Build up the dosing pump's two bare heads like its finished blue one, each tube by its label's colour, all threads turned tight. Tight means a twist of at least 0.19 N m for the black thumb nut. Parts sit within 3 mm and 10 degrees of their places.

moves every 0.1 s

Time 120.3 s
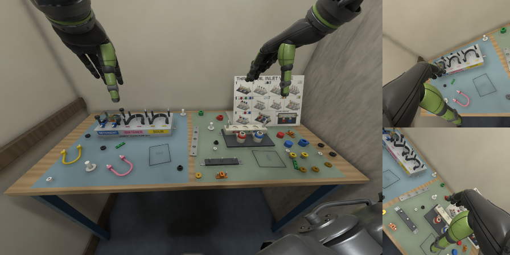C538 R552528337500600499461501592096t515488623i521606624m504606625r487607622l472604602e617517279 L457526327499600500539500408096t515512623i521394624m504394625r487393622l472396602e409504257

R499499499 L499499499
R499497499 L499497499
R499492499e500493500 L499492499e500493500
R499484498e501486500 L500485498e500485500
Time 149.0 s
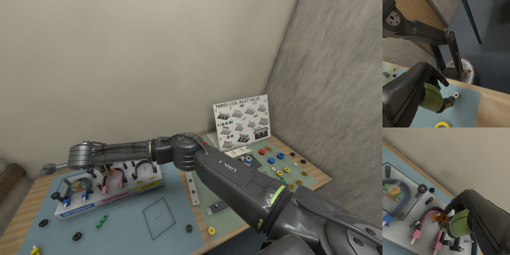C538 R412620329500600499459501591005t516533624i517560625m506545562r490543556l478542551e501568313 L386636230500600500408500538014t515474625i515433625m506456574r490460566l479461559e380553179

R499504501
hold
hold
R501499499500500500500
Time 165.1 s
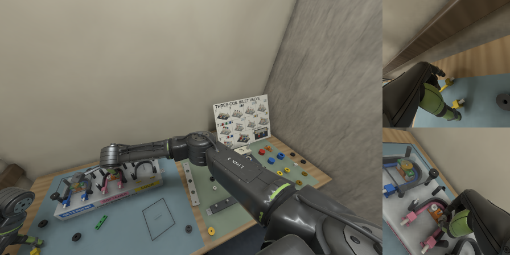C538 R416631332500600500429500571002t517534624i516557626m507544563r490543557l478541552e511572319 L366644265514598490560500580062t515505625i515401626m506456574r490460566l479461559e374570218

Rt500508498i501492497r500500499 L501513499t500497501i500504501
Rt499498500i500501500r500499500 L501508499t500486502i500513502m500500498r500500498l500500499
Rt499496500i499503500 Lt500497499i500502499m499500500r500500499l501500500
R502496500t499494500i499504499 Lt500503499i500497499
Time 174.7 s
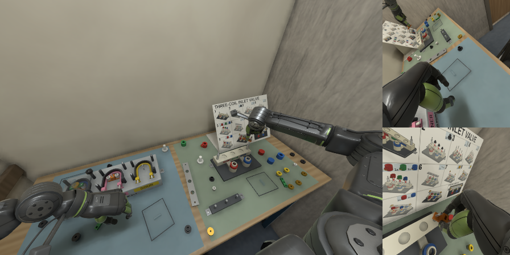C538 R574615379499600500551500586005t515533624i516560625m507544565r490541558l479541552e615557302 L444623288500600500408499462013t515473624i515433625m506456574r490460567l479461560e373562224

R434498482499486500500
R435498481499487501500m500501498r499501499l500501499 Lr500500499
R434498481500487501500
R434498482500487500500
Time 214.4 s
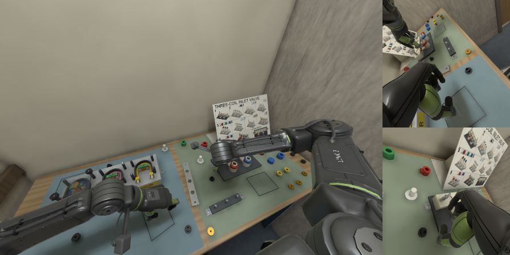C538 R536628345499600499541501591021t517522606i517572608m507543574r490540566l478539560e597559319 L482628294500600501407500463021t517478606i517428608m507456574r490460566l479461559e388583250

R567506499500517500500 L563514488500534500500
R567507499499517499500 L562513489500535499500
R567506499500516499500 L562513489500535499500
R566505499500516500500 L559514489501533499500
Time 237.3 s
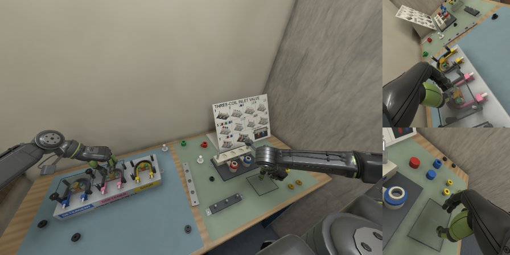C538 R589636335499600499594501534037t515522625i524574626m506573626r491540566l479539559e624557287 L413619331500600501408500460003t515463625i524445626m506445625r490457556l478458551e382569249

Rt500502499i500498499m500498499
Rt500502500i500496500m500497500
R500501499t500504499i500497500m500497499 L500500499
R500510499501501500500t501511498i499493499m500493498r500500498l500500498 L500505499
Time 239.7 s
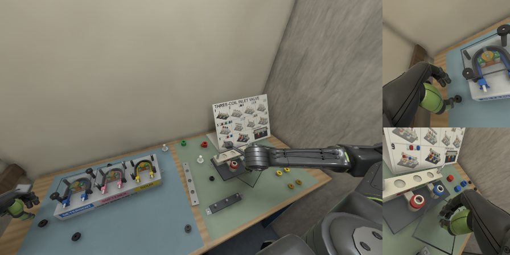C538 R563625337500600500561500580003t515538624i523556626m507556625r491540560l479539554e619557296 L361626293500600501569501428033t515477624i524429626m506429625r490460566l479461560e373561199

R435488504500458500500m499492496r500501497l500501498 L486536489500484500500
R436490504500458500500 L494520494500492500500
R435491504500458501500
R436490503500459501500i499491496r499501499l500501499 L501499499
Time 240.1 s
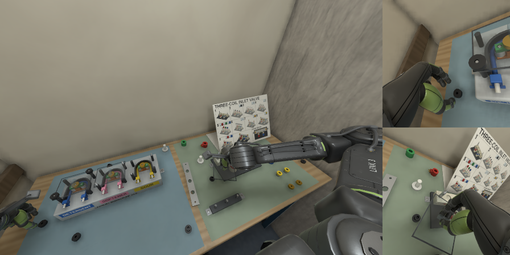C538 R535621338501600499502501600003t515538624i523556626m506556625r491541558l479540552e610556309 L357637290500600501579500439033t515477624i524429626m506429625r490460566l479461560e373563200

R436490503500459501500e473494527
R435491504500459501500e469490526
R435491505500459501500r500501499l500501499
R436491505500458501500
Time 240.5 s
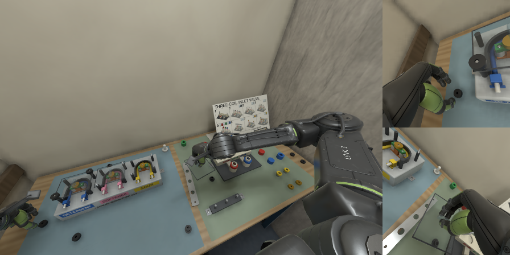C538 R507618339501600500443501582003t515538624i524555625m506556625r490542557l478541551e596553320 L357637290500600501579500439033t515477624i524429626m506429625r490460566l479461560e373564200

R437491504500459501500
R437491505500460501500
R438493505500460501500e448488520
R441495505500462501500 Le499497503
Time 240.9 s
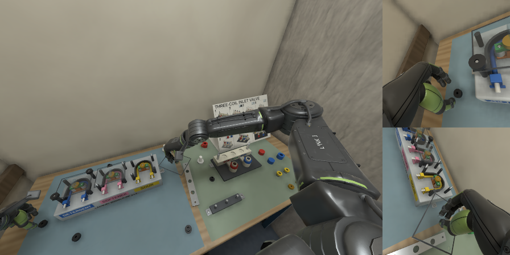C538 R480615340501600500406501535003t515538624i524555625m506556625r490542556l478542551e576548329 L357636290500600501579500439033t515477624i524429626m506429625r490460566l479461560e373563200

R444497505500464501500
R444497506500465501500e442528511
R444499505500464501500e435539505
R449502503500466501500e433530498
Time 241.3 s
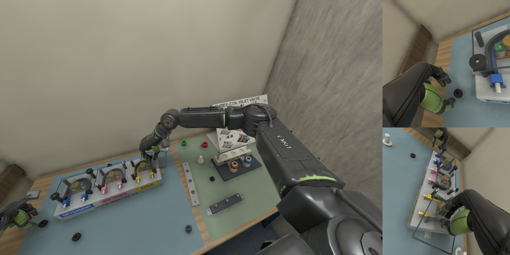C538 R454614342501600500402501482003t515538624i524555625m506556625r490542556l478542551e551557333 L357637290500600500579500439033t515477624i524429626m506429625r490460566l479461560e373562200

R459506502500472501500
R474506501501482501500
R490502500501492501500
hold
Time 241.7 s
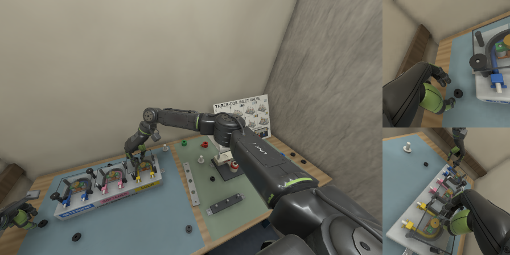C538 R442616342500600500411500455003t515538624i524555625m506556625r490542556l478542551e533562330 L358636290500600500579500439033t515477624i524429626m506429625r490460566l479461560e374562200

R503499501
hold
hold
R501499500
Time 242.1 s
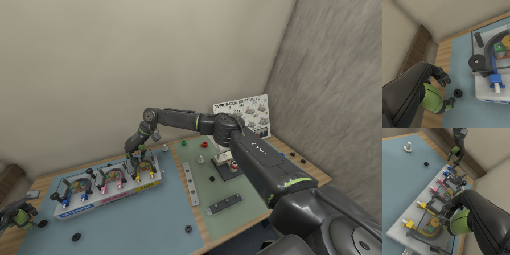C538 R442617342500600500411500455003t515538624i524555625m506556625r490542556l478542551e532562330 L357636290500600501579500439033t515477624i524429626m506429625r490460566l479461560e373562200

R502499500
L502499500
hold
hold
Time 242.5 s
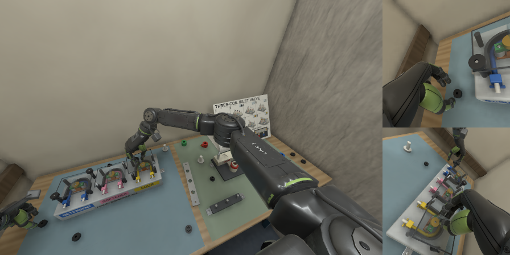C538 R442617343500600500411500455003t515538624i524555625m506556625r490542556l478542551e533562330 L357636290500600500579500439033t515477624i524429626m506429625r490460566l479461560e373562201

hold
R504499498500505500500
R506499497500509500500
R506501498500507500500
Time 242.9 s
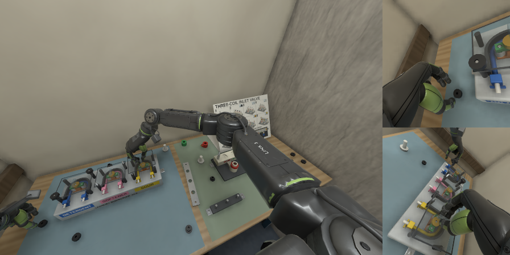C538 R443617342500600500408500461003t515538624i524555625m506556625r490542556l478542551e536562331 L357636290500600500579500439033t515477624i524429626m506429625r490460566l479461560e374562200

R503503499
R501505499
R500505499
R501502499
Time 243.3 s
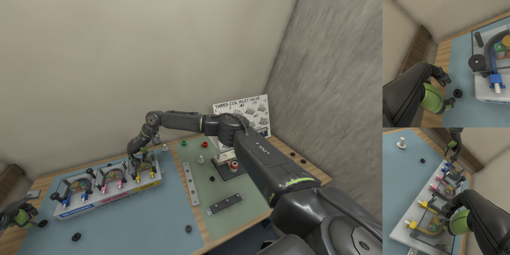C538 R443619342500600500407500463003t515538624i524555625m506556625r490542556l478542551e536563331 L357636290500600500579500439033t515477624i524429626m506429625r490460566l479461560e373562201

hold
hold
hold
hold
R502498499t503517494i497491496
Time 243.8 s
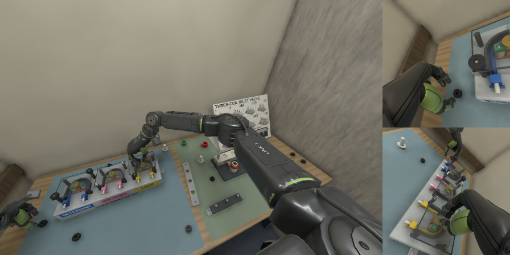C538 R443619342500600500407500463003t515538624i524555625m506556625r490542556l478542551e536563331 L357636290500600500579500439033t515477624i524429626m506429625r490460566l479461560e373562201

hold
hold
hold
R502505499t503515494i499492497 L503508500500499500500
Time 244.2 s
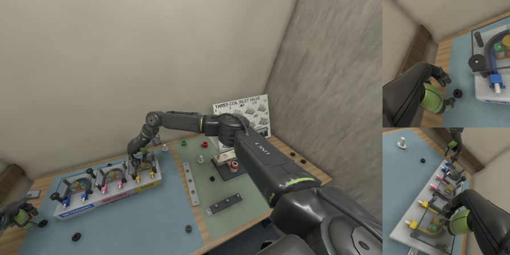C538 R444619342500600500407500463003t515538624i523556625m506556625r490542556l478542551e536563331 L357637290500600501579501439033t515477624i524429626m506429625r490460566l479461560e373562201

R502510499t502511496i499494498m500494497 L503517501
Rt501504499i500498499m500498499 L503521501
Rt500499500i500501500m500501500 L501519500t500495500i500506500m500505500
R501497499t500497500i500503500m500503500 L502513500
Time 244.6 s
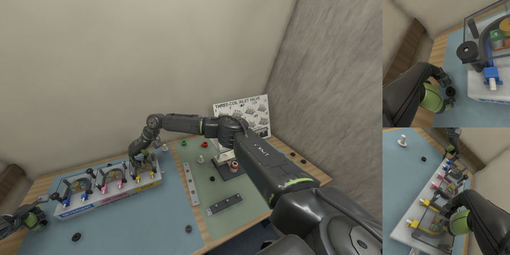C538 R444622342500600500407500463006t515536624i523557625m506557625r490542556l478542551e536565331 L358646291500600500580500439028t515475624i524432626m506432625r490460566l479461560e374565203

R502495499t500495500i500505500m500505500 L501507499t500495500i500506500m500505500
R507486499t500493500i500507500m500507500r500500503l500498503 Lt500496500i500506500m500505500
R516479500r500499504l500499503 Lt500496500i500506500m500505500
R532482500t500491500i500509500m500509500r500500505l501498506e531487505 Lt500501500i500507500m500505500
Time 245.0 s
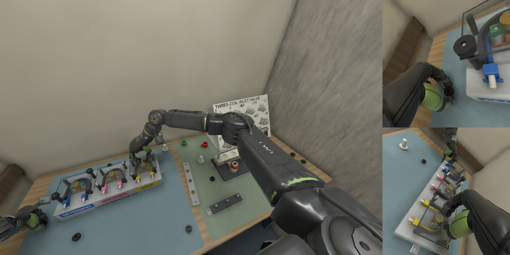C538 R448616342500600500407500463020t515529624i523564625m506565625r490542559l478541554e540562332 L358647291500600500580500439019t515472625i524438626m506437625r490460566l479461560e374566204

R547491500r500500504l500500504 Lt501497499i499502499m500500499
R556498501r500500503 Lt501491498i499503499m500501499r500500499l500499498
R560502501r500500502l500500502 L502497500t502487496i499503498m500502498r500500497l501500497
R559509500499500500500r500500502e551504493 L501489500t501491498m500502499l501500497
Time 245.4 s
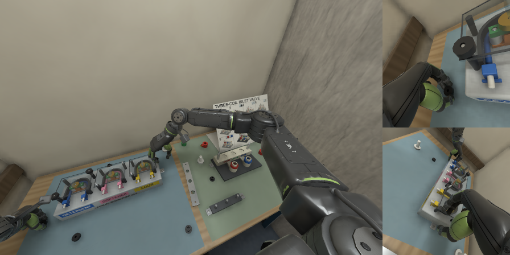C538 R471616343500600500407500463032t515523624i523570625m506571625r490542563l478540558e562561332 L358647291500600500580500439018t515470624i524438626m507437625r490460564l479461557e373566204

R554515499e546504490 L501479499t501492498i499506498m500504499r500500497l501500497
R546518499r500499501 L502468500r500500497
R535516500r500499501l501499501 L505460502r500500497l500500498
R521510500 L514451507500501500500i499505499r500500497l500500498
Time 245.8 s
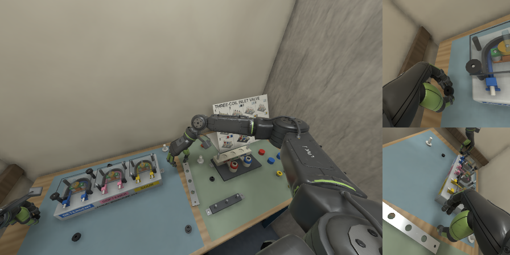C538 R489624344500600500407499463033t515523624i523570625m506571625r490541565l479539559e578564328 L359632292500600501580501439018t515471624i524438626m507437625r491460560l479461554e373562201

Rr500499501 L524446513500503500500
L537453520499504500500t501491498r500499498l500499498
L547467525499505500500t501490498i499506498m499505498
L555482530500506500500t501489497i499507498r499499498
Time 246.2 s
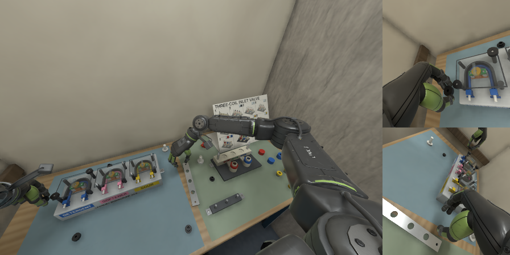C538 R489624344500600499407500463033t515523624i523570625m506571625r490540566l479539559e580564328 L376615301500600500575500434017t515470624i524439626m506437625r491459558l479460552e372561208

L557494532500506500500t501488497l500499499
L558499531500506500500t501491498i499505499m500504499r499499499e506507551
L554500529500505500500r500498499l500499499e509505550
L545504524500504500500e511506544
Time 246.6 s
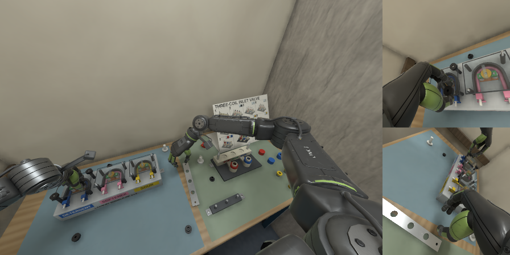C538 R489624343500600499407500463033t515523624i523570625m506571625r490540566l479539559e579564328 L399615314500600500570500428018t514471624i524439626m506437625r490458556l478459551e374564228

L534508518500503500500i499505498
L518506509
L506502502501501500500
hold
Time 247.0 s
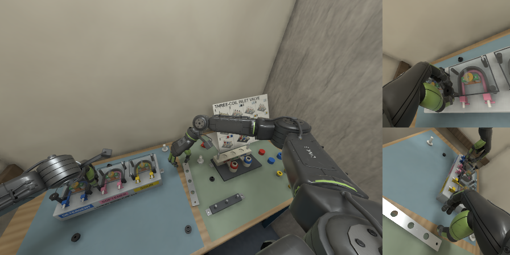C538 R489624343500600499407500463033t515523624i523570625m506571625r490540566l479539559e579564327 L406617318499600500568501427018t514471624i524439626m506437625r490457556l478458551e377566236

hold
hold
hold
R500500499
R500500499
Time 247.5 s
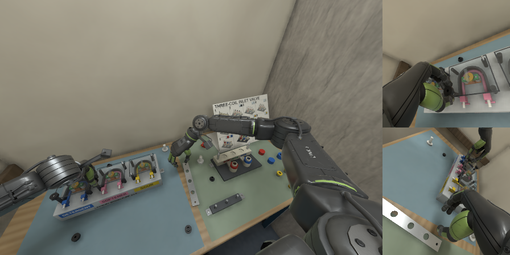C538 R489624343500600499407500463033t515523624i523570625m506571625r490540566l479539559e579564327 L406617318499600501568501427018t514471624i524439626m506437625r490457556l478458551e377566236

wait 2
L500499498
L499500498
L499501499
L498502499
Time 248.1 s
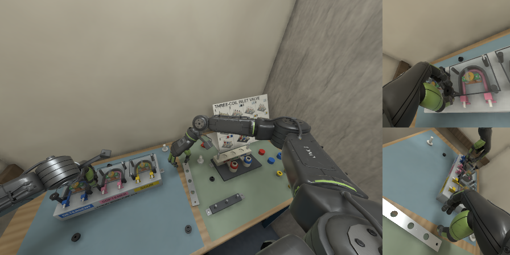C538 R489624343500600499407500463033t515523624i523570625m506571625r490540566l479539559e579564328 L405617318499600501568501427018t514471624i524439626m506437625r490457556l478458551e376566236

L498502499
L498502499
L500502499
L501502499
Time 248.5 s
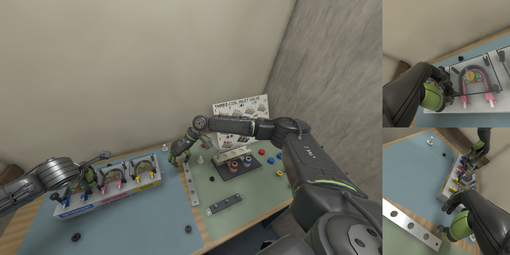C538 R489624343500600499407500463033t515523624i523570625m506571625r490540566l479539559e579564328 L404619318499600501568501427018t514471624i524439626m506438625r490457556l478458551e376566235

hold
hold
hold
hold
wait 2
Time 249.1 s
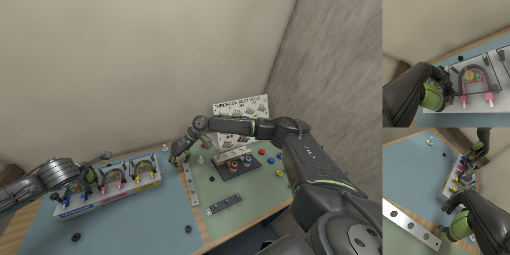C538 R489624343500600499407500463033t515523624i523570625m506571625r490540566l479539559e579564328 L405619318499600501568501427018t514471624i524439626m506438625r490457556l478458551e376567235

hold
R515497502500508500500
R531494506500518500500
R547492508500526500500
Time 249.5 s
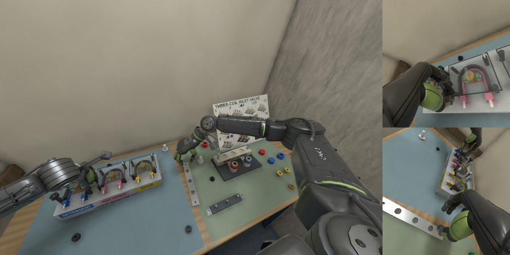C538 R498622345500600499402500480033t515523624i523570625m506571625r490540566l479539559e587563325 L405619318500600501568501427018t514471624i524439626m506438625r490457556l478458551e377567235

R556491510500531500500e552486469
R562489512500535500500e553485462
R563488512500537500500e548489458 L501499499
R564489512500538500500e542492456
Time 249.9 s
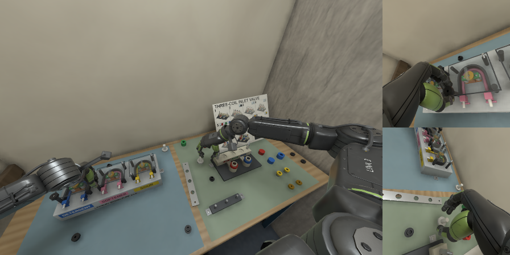C538 R524619351499600499405500532033t515523624i523570625m506571625r490540566l479539559e609558309 L405619318499600501568501427018t514471624i524439626m506438625r490457556l478458551e376567235

R564490512500538500500
R564493512500538500500
R564496512500537499500
R565498513499538499500
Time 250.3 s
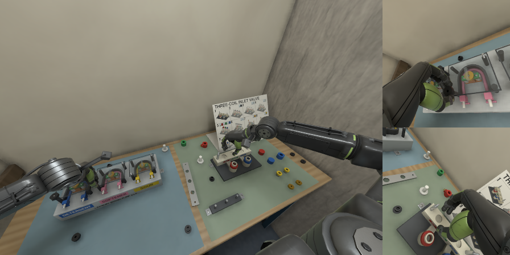C538 R552616358500600500437500578033t515523624i523570625m506571625r490540566l479539559e622556291 L405619318499600501568501427018t514471624i524439626m506438625r490457556l478458551e376567236

R565500513499538500500
R565502513500538500500
R565504512500538499500
R564508512500538499500e504501490
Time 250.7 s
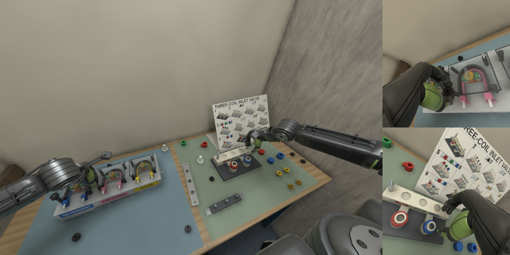C538 R579618364499600499489501599033t515523624i523570625m506571625r490540566l479539559e627554280 L404619318499600501568501427018t514471624i524439626m506438625r490457556l478458551e376567236

R563511512500538499500e502503496
R563513512500538500500e500502502
R563513513500537500500e498501508
R563514513500537499500
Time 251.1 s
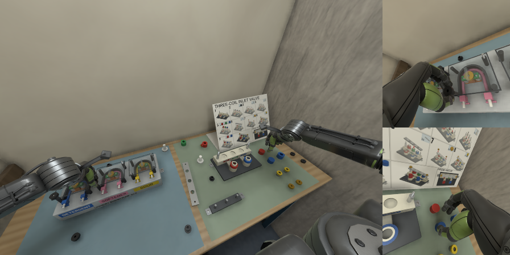C538 R607624371499600499543501590033t515523624i523570625m506571625r490540566l479539559e627554279 L404619318499600501568501427017t514471624i524439626m506438625r490457556l478458551e376567236

R563514512500537499500
R563513512500537499500
R562513512500537499500
R556512512500534499500e484506534
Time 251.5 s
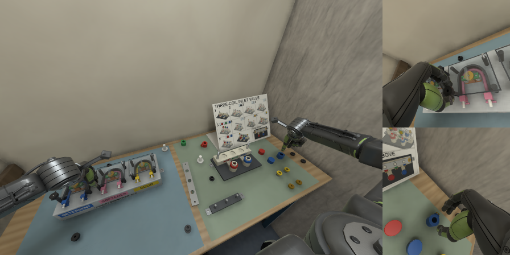C538 R634630377499600499584501554033t515523624i523570625m506571625r490540566l479539559e623556288 L404619318499600501568501427017t514471624i524439626m506438625r490457556l478458551e376567236

R551511511500531500500e480506538 Lt503491498i499504499m500505498
R544511510500527500500e476509539
R536513508500523499500e472514537
R527512506500517499500e471518535
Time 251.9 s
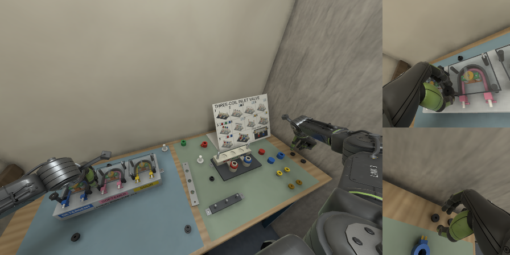C538 R653636381499600499598501519033t515523624i523570625m506571625r490540566l479539559e613560303 L404619318499600501568501427018t516471624i524438626m506438625r490457556l478458551e376567235

R513507503500509500500e480513522
R502502501e491506508
Re497502503 Lt500491498m500504498
hold
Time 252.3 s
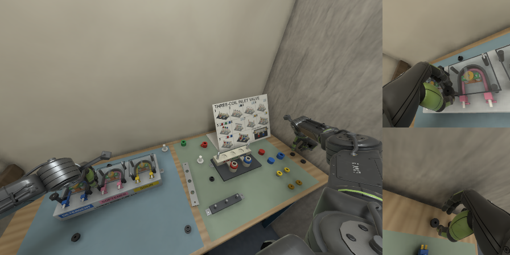C538 R656638382499600499599501514033t515523624i523570625m506571625r490540566l479539559e609563308 L404619318499600501568501427018t515471624i524438626m506438625r490457556l478458551e376567235

hold
hold
hold
R498498498
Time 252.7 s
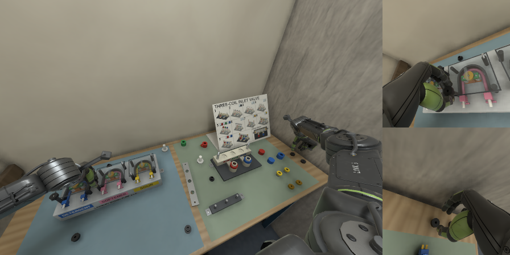C538 R655638382499600499599501514033t515523624i523570625m506571625r490540566l479539559e608564308 L404619318499600501568501427018t515471624i524438626m506438625r490457556l478458551e376567235

R497497498
hold
hold
R499500499
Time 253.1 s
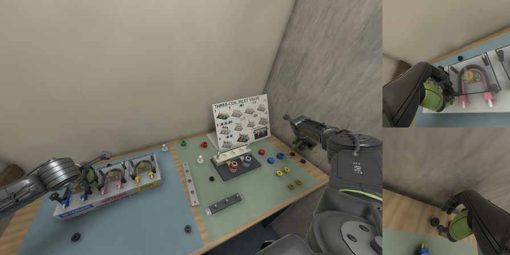C538 R655637382499600499599501514033t515523624i523570625m506571625r490540566l479539559e609563308 L404619318499600501568501427018t515471624i524438626m506438625r490457556l478458551e376567235

R499510499501501499500
R498519498
R498521498
R499518499t500505500i500496500m500495500
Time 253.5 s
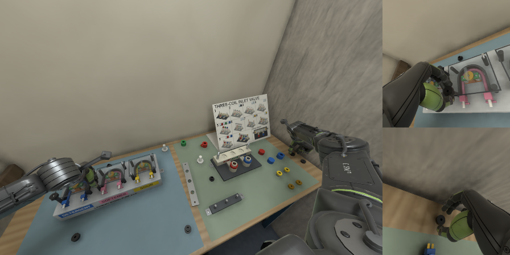C538 R654645382500600500599500513032t515523624i523570625m506571625r490540566l479539559e606567310 L404619318499600501568501427018t515471624i524438626m506438625r490457556l478458551e376567235

R500513498
R499507498t500505500i500496500m500495500
R499502498t500504500i500496500m500495500
Rt500504500i500496500m500495500
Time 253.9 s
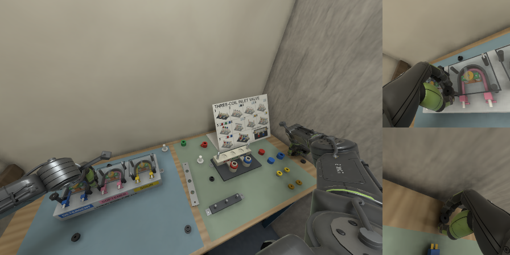C538 R654649382500600500599500513021t515529625i523565625m506564626r490540566l479539559e604570311 L404619318499600501568501427018t515471624i524438626m506438625r490457556l478458551e376567235

Rt500504500i500496500m500495500
Rt500499500i500496500m500500499
Ri500495500m500501499
R499497499t500504499i500500499m500497499
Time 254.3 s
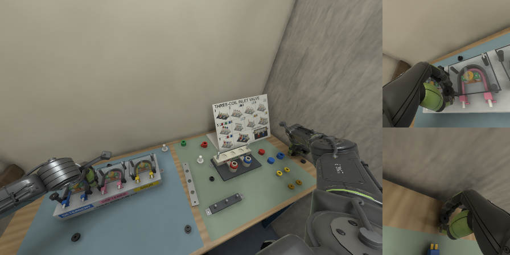C538 R655649382500600500599500513020t515528625i524561626m506564625r490540566l479539559e604570311 L404619318499600501568501427018t515471624i524438626m506438625r490457556l478458551e376567235

R499489499t500510498i500499499m500495499r500500499l500500499
R499479498t501514497i499497499m500494499r500500497l500500497
R495469497500498500500t501510497l501500497
R488464495500494500500t500508498m499494498r500500497
